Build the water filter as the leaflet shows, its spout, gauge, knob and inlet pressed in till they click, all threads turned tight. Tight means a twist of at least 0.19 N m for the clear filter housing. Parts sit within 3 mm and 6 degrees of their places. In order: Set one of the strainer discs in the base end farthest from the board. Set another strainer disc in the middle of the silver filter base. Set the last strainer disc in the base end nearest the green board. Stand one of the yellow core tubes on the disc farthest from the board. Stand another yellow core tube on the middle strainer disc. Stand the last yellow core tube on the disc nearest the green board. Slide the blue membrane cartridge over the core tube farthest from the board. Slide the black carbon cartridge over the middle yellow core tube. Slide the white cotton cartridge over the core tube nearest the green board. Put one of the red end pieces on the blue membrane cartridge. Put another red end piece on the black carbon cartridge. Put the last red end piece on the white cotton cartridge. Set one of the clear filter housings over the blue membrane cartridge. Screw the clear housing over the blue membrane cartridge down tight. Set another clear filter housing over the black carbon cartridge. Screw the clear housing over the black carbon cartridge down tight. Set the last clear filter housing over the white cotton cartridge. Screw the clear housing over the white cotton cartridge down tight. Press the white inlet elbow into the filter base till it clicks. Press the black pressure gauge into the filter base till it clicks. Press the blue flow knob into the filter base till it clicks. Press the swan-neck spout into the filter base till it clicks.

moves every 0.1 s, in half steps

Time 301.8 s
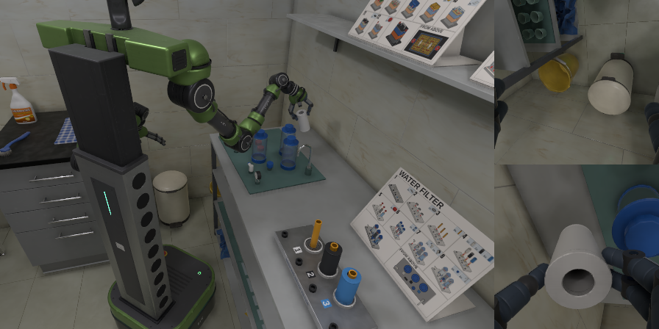C534 R576657607534592517406535499045t500469645i512531646m488531646e495660544 L378708602535590527407537494126t500575645i512426647m488426647e342674512

R530448356514540488500
R522454354514538490500
R516460350512538492500
R512468348512538494500
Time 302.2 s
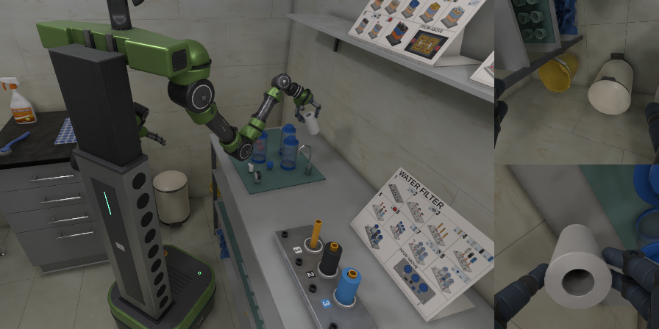C534 R581650584543589516411540521045t500469645i512531646m488531646e495665536 L378708602534590527407537494126t500575645i512426647m488426647e342674512

R508474346510538496500
R504480346508536500500
R500486344508536502500
R496490344506534504500
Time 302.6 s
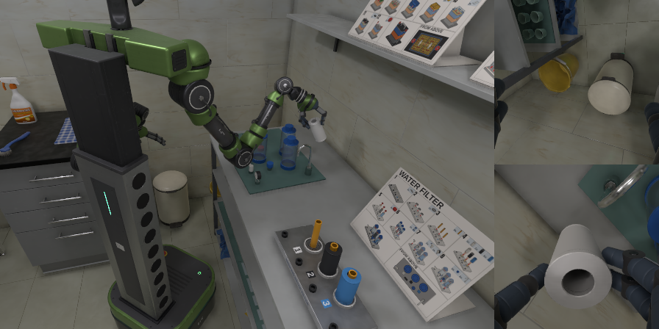C534 R582647559546588512417538540045t500469645i512531646m488531646e495669527 L378708602535590527407537494126t500575645i512426647m488426647e342674512

R492496344506534506500
R488500346504534508500
R486504346504532510500
R484508346504532512500
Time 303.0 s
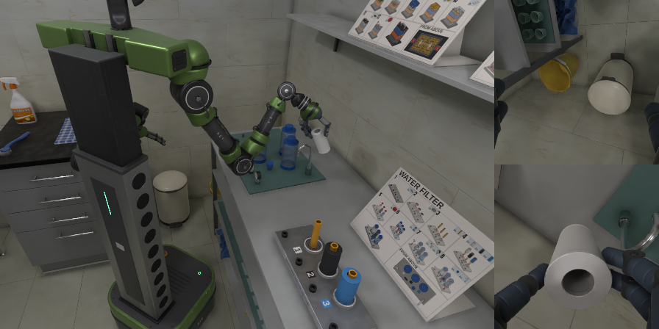C534 R581647535544590507424533556045t500469645i512531646m488531647e496671519 L378708602535590527407537494126t500575645i512426647m488426647e342674512

R482510346502530516500
R480512346502528518500
R480512348500528520500
R480512348500526522500
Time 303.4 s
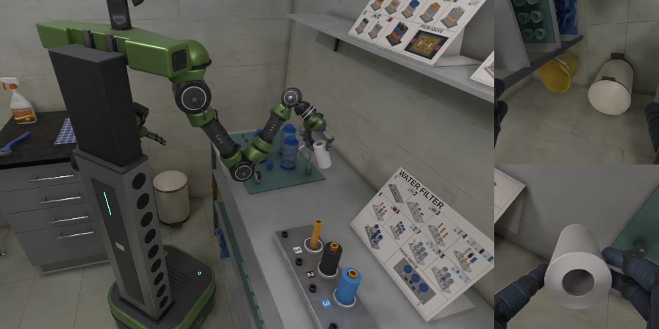C534 R578649511536593502431525567045t500469645i512531646m488531647e498672510 L378708602534590527407537494126t500575645i512426647m488426647e342674512

R478512346500524524500
R478512346502522524500
R478508346502520524500
R478506346502518524500
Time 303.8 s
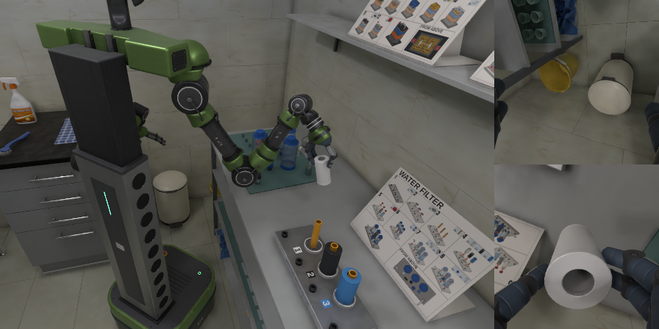C534 R575651490525597499436517575045t500469645i512531646m488531647e501671500 L378708602535590527407537494126t500575645i512426647m488426647e342674512

R476500346502516524500
R476496346502514524500
R472490346502512522500
R472484346502510520500
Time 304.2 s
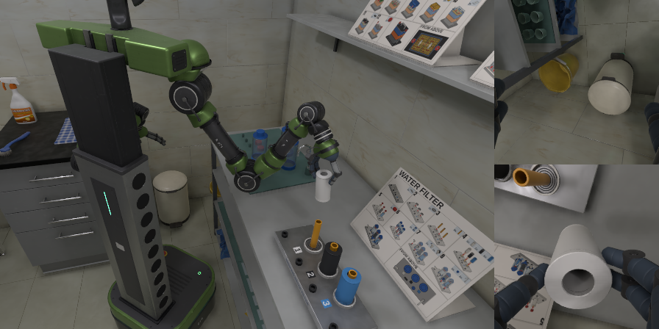C534 R572652466512599499440507580045t500469645i512531646m488531647e506668488 L378708602535590527407537494126t500575645i512426647m488426647e342674512

R470482352502510518500
R470478360500508516500
R472484384500508512500
R478498416500506508500
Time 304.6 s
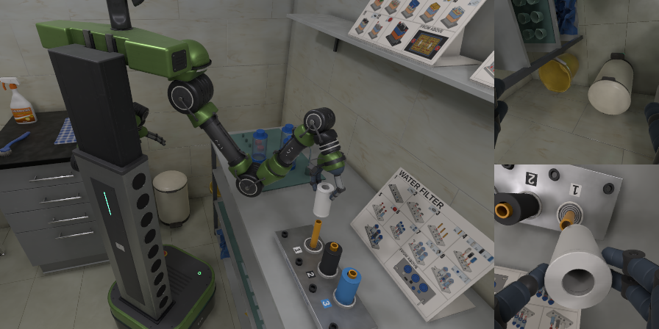C534 R567649443502600500444501583045t500469645i512531646m488531647e509663476 L378708602535590527407537494126t500575645i512426647m488426647e342674512

R486508452
R492508478
hold
hold
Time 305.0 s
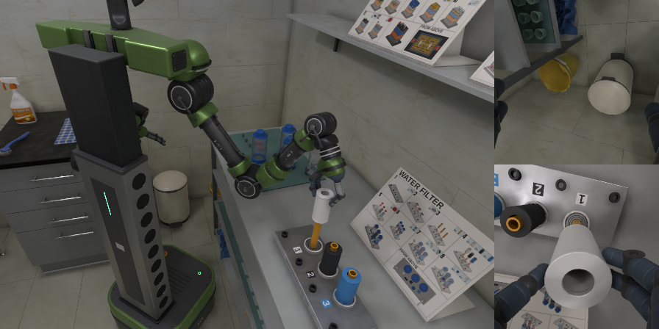C534 R566650437501600500445500584045t500469645i512531646m488531647e509663473 L378708602534590527407537494126t500575645i512426647m488426647e342674512

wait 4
R498498502
hold
hold
R498508500500500502500
R498516498502500502500
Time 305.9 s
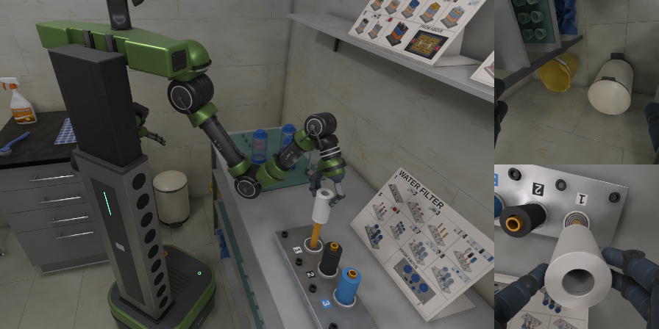C534 R566651437500600500445500584045t500469645i512531646m488531647e508663473 L378708602534590527407537494126t500575645i512426647m488426647e342674512

R498518498
R498514500502500502500
R498508500
hold
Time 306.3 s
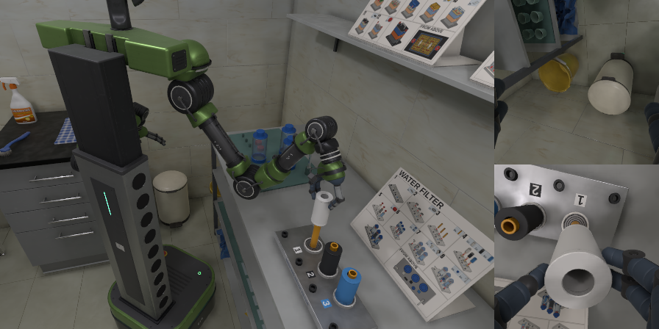C534 R566653437499600501445498584045t500469645i512531646m488531647e507664473 L378708602534590527407537494126t500575645i512426647m488426647e342674512

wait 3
R498500500
hold
R498502500
R496504500
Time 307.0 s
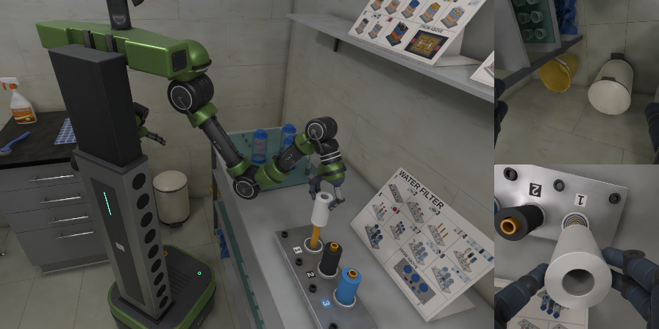C534 R566654437499600501445498584045t500469645i512531646m488531647e507664473 L378708602534590527407537494126t500575645i512426647m488426647e342674512

R496508500
R496518500
R498530500
R498548502
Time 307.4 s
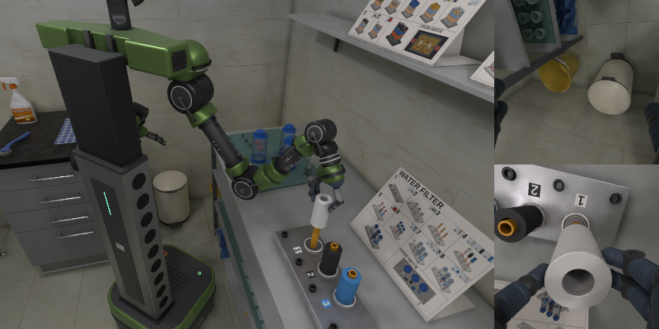C534 R566657437499600501445498584045t500469645i512531646m488531647e505666474 L378708602534590527407537494126t500575645i512426647m488426647e342674512

R498562500
R498574500
R498584500
R498586500
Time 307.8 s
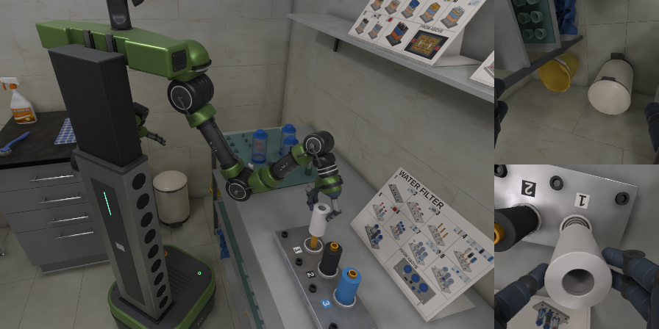C534 R566668437499600501445498583045t500469645i512531646m488531647e499670477 L378708602534590527407537494126t500575645i512426647m488426647e342674512

R498584500500500498500
R496572500
R496562500
R498546500
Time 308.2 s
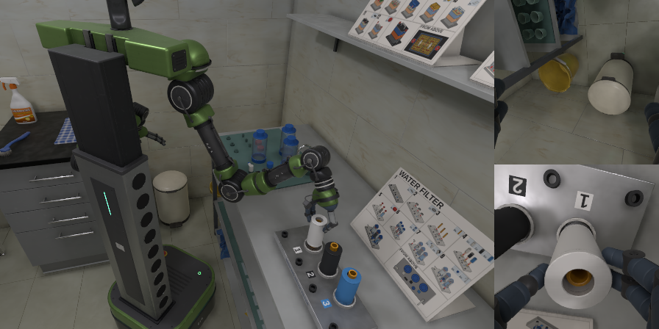C534 R566679437499600501445498584045t500469645i512531647m488531647e493674479 L378708602534590527407537494126t500575645i512426647m488426647e342674512

R498532500
R498520502
hold
hold
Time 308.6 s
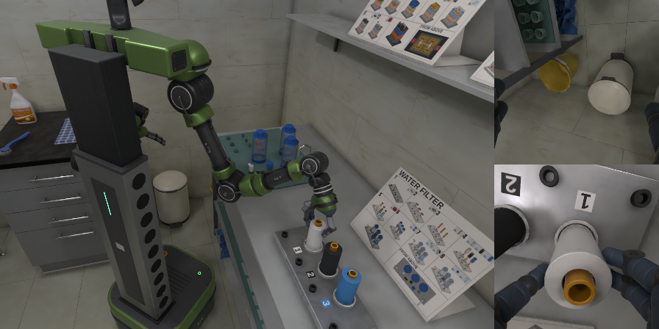C534 R566684437499600501445498583045t500469645i512531646m488531646e491675480 L378708602534590527407537494126t500575645i512426647m488426647e342674512

hold
Rt500511498i500489498m500490498
Rt500504499i500496499m500497499
Rt500499500i500501500m500501500
R498494500t500498500i500502500m500502500
R498464504t500497500i500503500m500503500
R498430514500498500500t500496500i500504500m500504500
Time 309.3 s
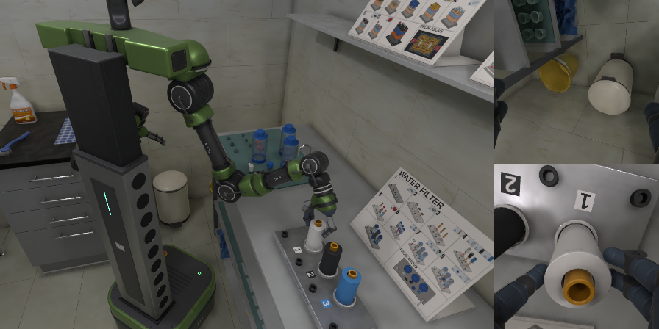C534 R566684437499600502445498584050t500466645i512533647m488533647e491675480 L378708602534590527407537494126t500575645i512426647m488426647e342674512

R498412546500490500500t500491500i500509500m500510500
R498414584500482500500m500508500
R498434618500474500500
R498454638500468500500i500502500
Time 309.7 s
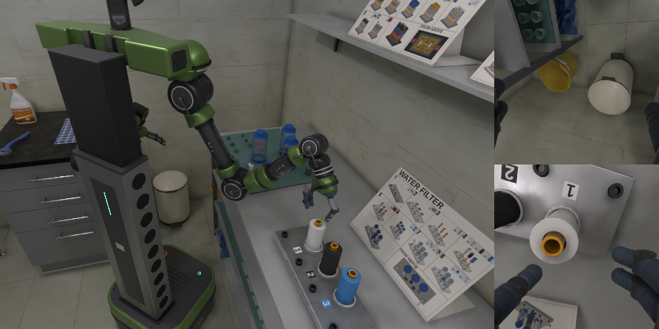C534 R566671447500600501439499579066t500458645i512541647m488541647e496673482 L378708602534590527407537494126t500575645i512426647m488426647e342674512

R496470648500466500500t500499501
R496478652500466500500
R496482652502466500500
R496484652502466500500
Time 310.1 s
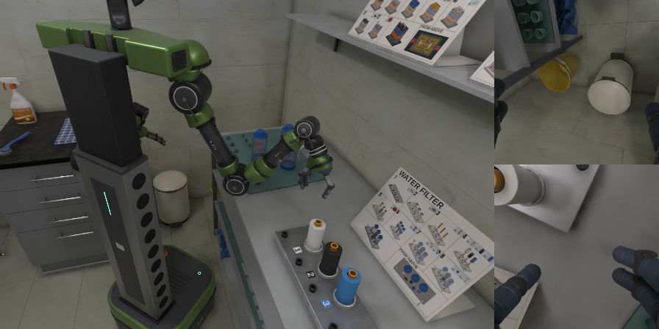C534 R566667471500600500425500567068t500457646i512542647m488542646e496674491 L378708602534590527407537494126t500575645i512426647m488426647e342674512

R494484652502464500500
R492482654502464500500
R490482654500464500500
R488482654500466500500
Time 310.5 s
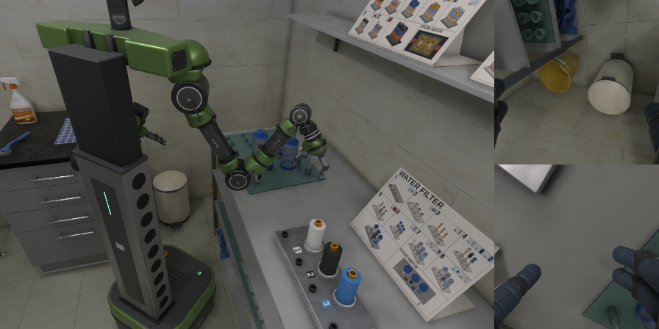C534 R566664495499600500414499551068t500457646i512542647m488542646e496674499 L378708602534590527407537494126t500575645i512426647m488426647e342674512

R486484652502466500500
R486484652502466500500
R484482652502464500500
R482482652502464500500
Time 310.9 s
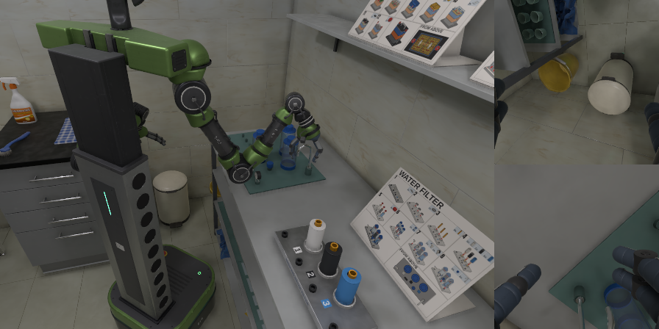C534 R564662516499600500407499536068t500457646i512542647m488542646e496673509 L378708602534590527407537494126t500575645i512426647m488426647e342674512

R480482652502464500500
R478482650502466500500
R476484650502466500500
R472486650502466500500
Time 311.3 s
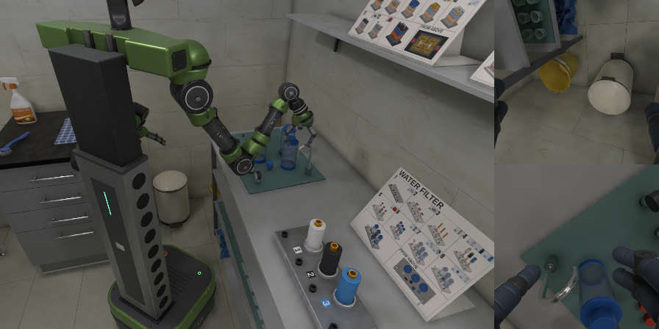C534 R561659543499600500401499515068t500457646i512542647m488542646e497671520 L378708602534590527407537494126t500575645i512426647m488426647e342674512

R470490650502464500500
R468496650500464500500
R466500650502464500500
R464504650502464500500
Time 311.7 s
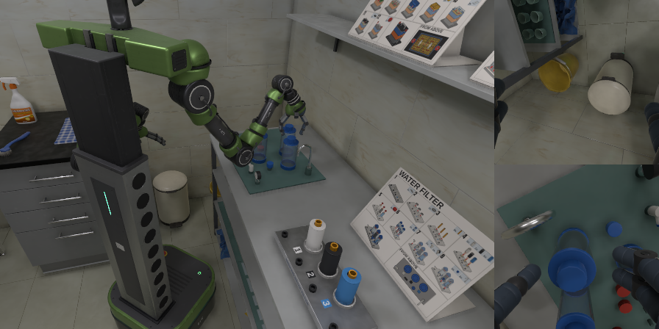C534 R557659564499600499400499498068t500457646i512542647m488542646e496667530 L378708602534590527407537494126t500575645i512426647m488426647e342674512

R462504648502464498500
R460504648502466498500
R460504648502466498500
R458504646502466500500
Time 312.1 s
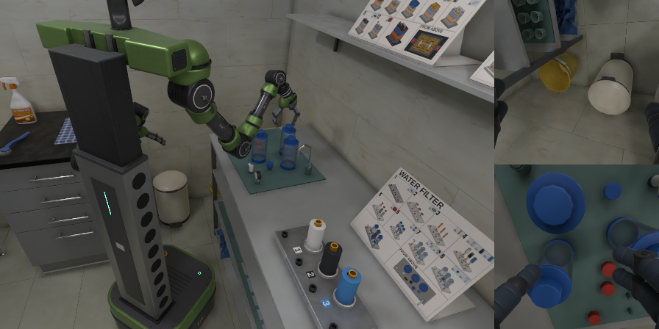C534 R551660590500600499403500477068t500457646i512542647m488542646e493664540 L378708602534590527407537494126t500575645i512426647m488426647e342674512

R456504646502464500500
R454506644502464500500
R454520642502466500500
R454536636502468500500
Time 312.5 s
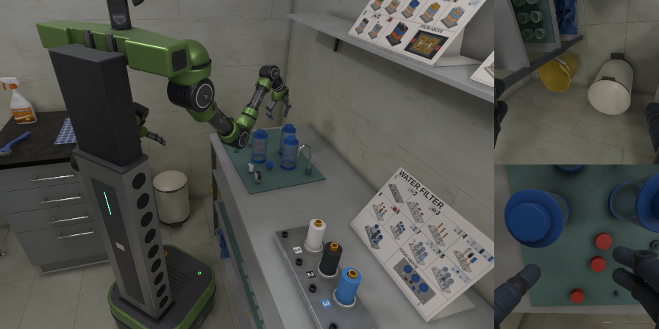C534 R544661614499600499409499459068t500457646i512542647m488542646e491658550 L378708603534590527407537494126t500575645i512426647m488426647e342674512

R456558630502468500500
R458574622502470498500
R458584618502472498500
R458588616502472500500
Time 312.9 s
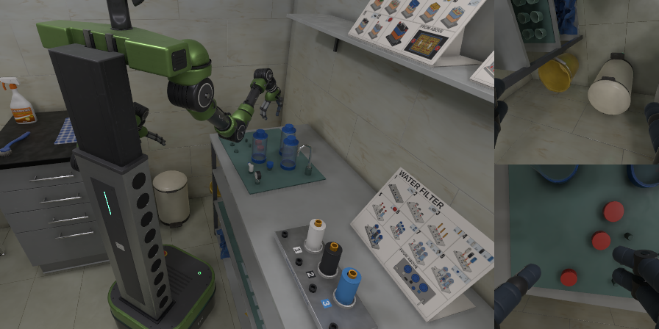C534 R538672634500600499417499444068t500457646i512542647m488542646e487654557 L378708603534590527407537494126t500575645i512426647m488426647e342674512

R458590614504472500500
R460592612504472500500
R464592602504474498500
R468592586502478500500
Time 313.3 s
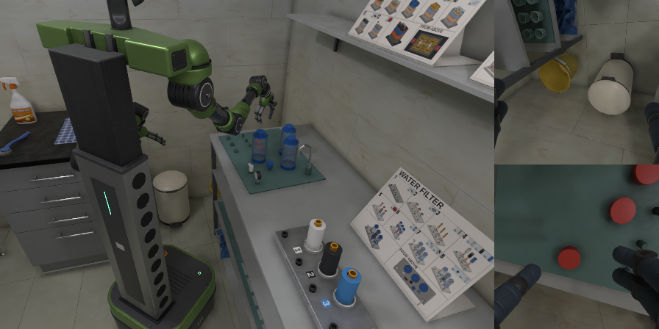C534 R532684650500600499425499434068t500457646i512542647m488542646e484649563 L378708603534590527407537494126t500575645i512426647m488426647e342674512

R478584558
R488572530502492500500
R496548510
hold
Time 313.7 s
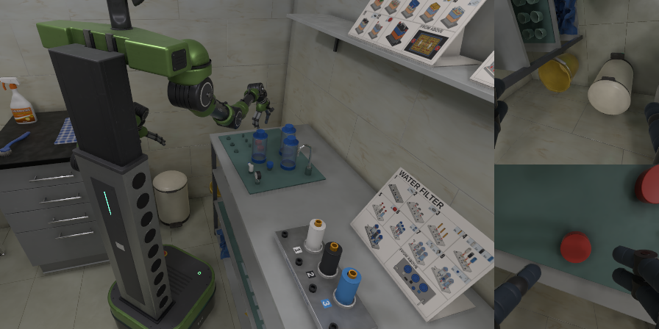C534 R528698660500600499431499428068t500457646i512542647m488542646e484644567 L378708603535590527407537494126t500575645i512426647m488426647e342674512

R500510498
hold
hold
hold
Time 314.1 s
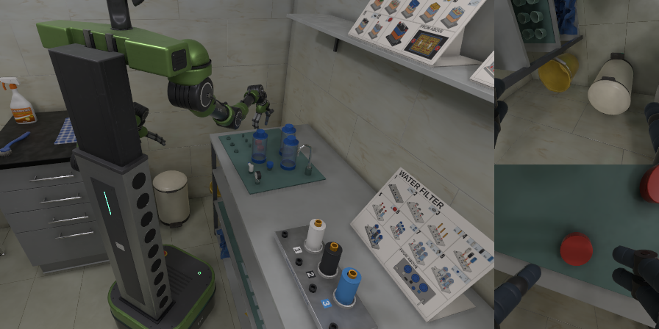C534 R528699660500600500431500427068t500457646i512542647m488542646e484644567 L378708603535590527407537494126t500575645i512426647m488426647e342674512

hold
hold
R500498496
R502498496
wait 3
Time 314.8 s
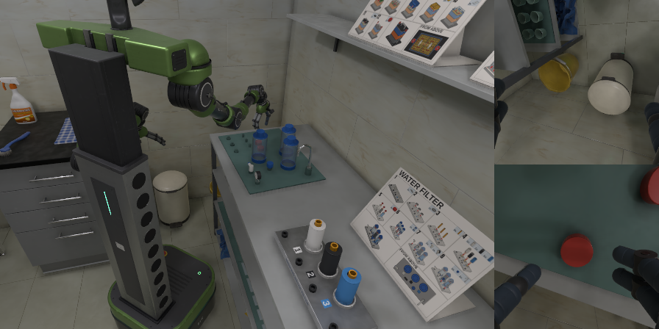C534 R529699660500600500431500428068t500457646i512542647m488542646e484645567 L378708603535590527407537494126t500575645i512426647m488426647e342674512

R500510496t500504500i500496500m500496500
R500522496i500495500m500495500
R500534496t500505500i500495500m500495500
R500538498t500505500i500495500m500495500
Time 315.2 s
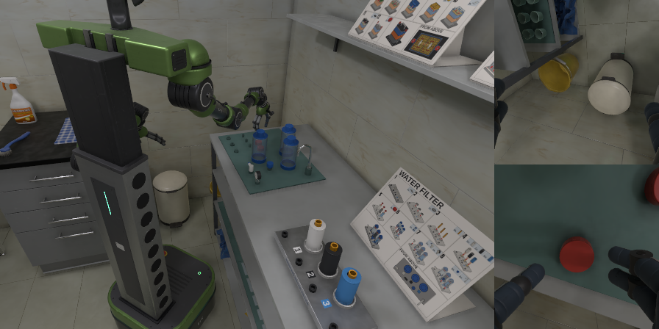C534 R529703659500600500431499428059t500461646i512537647m488537646e484645567 L378708603535590527408537494126t500575645i512426647m488426647e342674512

R498540498t500505499m500497500
R498538498t500502500
R498534498t500506499i500496500m500496500
R498526498t500500501i500499500m500499500
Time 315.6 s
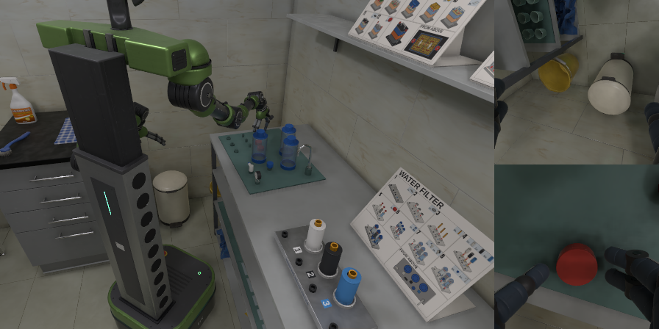C534 R529709660500600499431499428050t500466645i512534647m488534647e484644567 L378708603535590527407537494126t500575645i512426647m488426647e342674512

Rt500499500
R500506496i500501500m500501500
R500502496
hold
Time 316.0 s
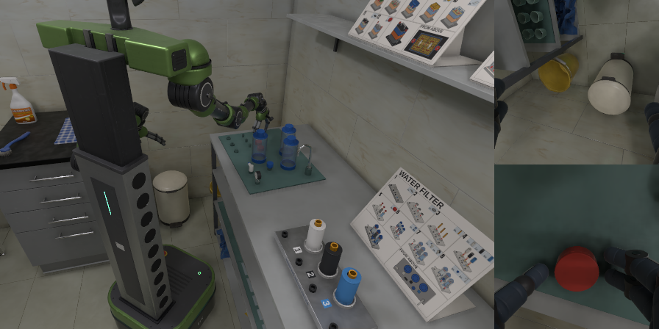C534 R529711659500600500431500428053t500464646i512534647m488534647e484644567 L378708603535590527407537494126t500575645i512426647m488426647e342674512

hold
Rt500504500i500496500m500496500
Rt500512500i500488500m500488500
Rt500512500i500488500m500488500
Rt500502500i500498500m500498500
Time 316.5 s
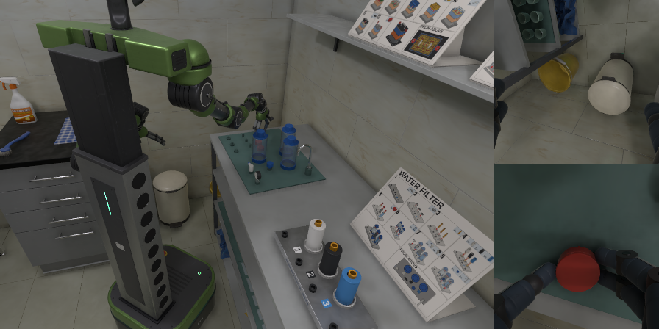C534 R529711659500600500431500428035t500473646i512525647m488526647e484644567 L378708603535590527407537494126t500575645i512426647m488426647e342674512

Rt500507498i500494499m500494499
Rt500513496i500490497m500491497
Rt500517494i500486496m500487496
Rt500515495
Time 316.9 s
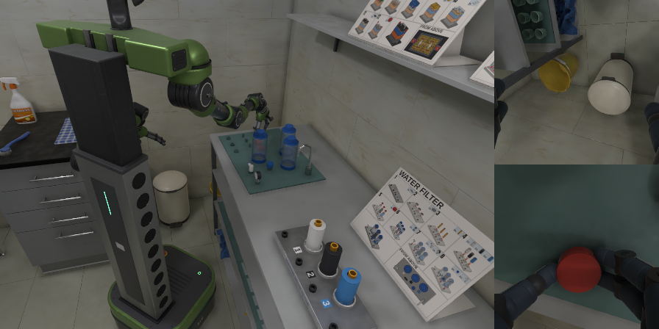C534 R529711659500600500431500428030t500477644i512524646m488523646e484644567 L378708603535590527407537494126t500575645i512426647m488426647e342674512

R500492498502502500500t500509497i500490497m500492498
R500460494t500509498
R504424482500504498500
R514392454500512498500
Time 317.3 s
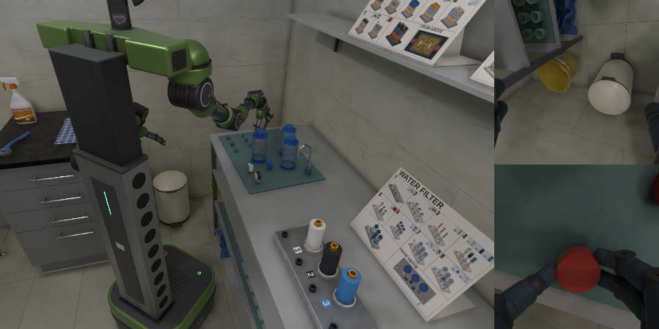C534 R529707659500600500430500428030t500476645i512524646m488523646e484646566 L378708603535590527407537494126t500575645i512426647m488426647e342674512

R524374422500520500500t500511497
R534368394500526500500t500513496i500489497m500490498
R538364378500530502500t500514495i500488496m500489497
R540364372498532502500t500515495i500487496
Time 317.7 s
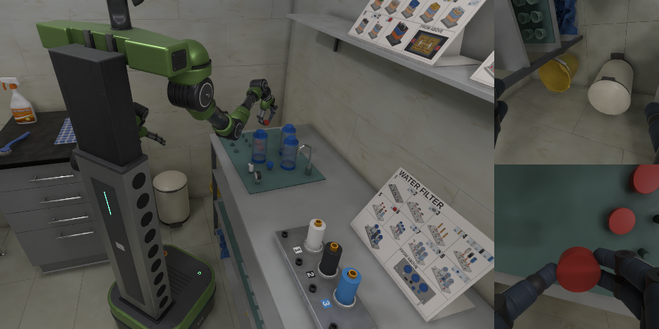C534 R534684643501600501421501439030t500476644i512524646m488523646e484654558 L378708602535590527408537494126t500575645i512426647m488426647e342674512

R540364370498534502500
R542372366498534500500
R544386358498536500500
R548418344498540500500
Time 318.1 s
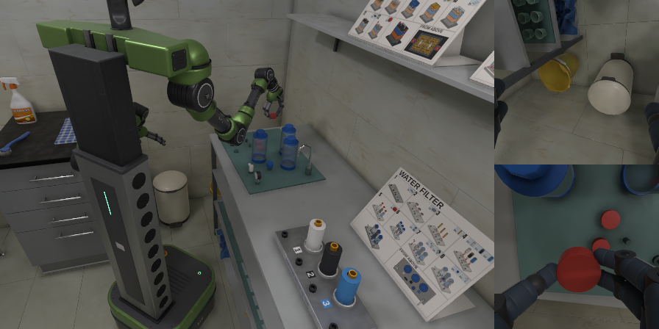C534 R540667625501600501412501452030t500476644i512524646m488523646e488657553 L378708603535590527408537494126t500575645i512426647m488426647e342674512

R551450332498544502500
R553476322498546502500
R555488318498546502500
R553494316498548502500
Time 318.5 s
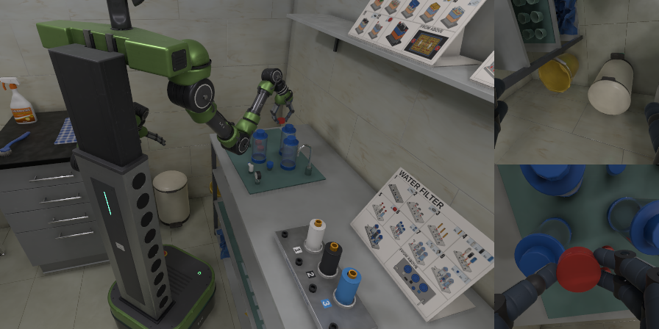C534 R550660595500600501403501477030t500476644i512524646m488523646e492662543 L378708602535590527408537494126t500575645i512426647m488426647e342674512

R553494316498548500500
R549496316498548500500
R549496314498548500500
R545498314498548502500
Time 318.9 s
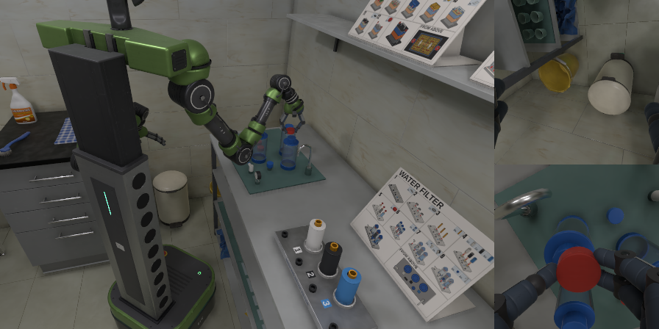C534 R558660567500600501400500503030t500476644i512524646m488523646e495667531 L378708602535590527408537494126t500575645i512426647m488426647e342674512

R545498312498548500500
R543500312498548500500
R539502312498546500500
R537502312498546500500
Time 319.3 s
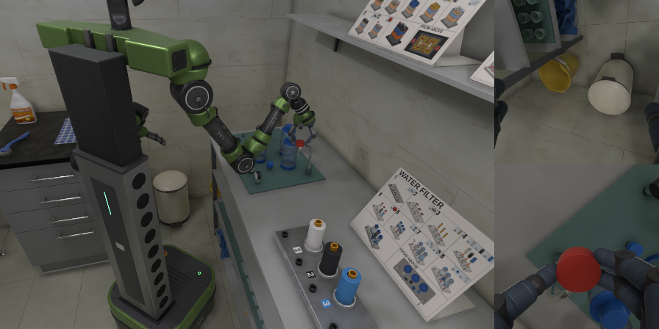C534 R565660538500600501404500528030t500476644i512524646m488523646e498670519 L378708602535590527407537494126t500575645i512426647m488426647e342674512

R535502312498546500500
R533502312498548500500
R531502312498548500500
R527502312498548500500
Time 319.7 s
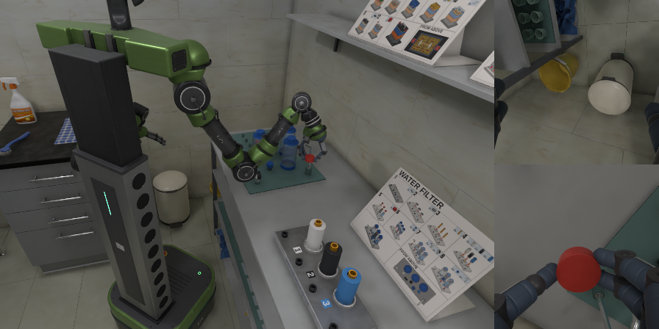C534 R569660512500600501413500548030t500476644i512524646m488523646e501671507 L378708602535590527407537494126t500575645i512426647m488426647e342674512

R525502312498546500500
R523502312498546500500
R521502312498546500500
R519502312498548500500
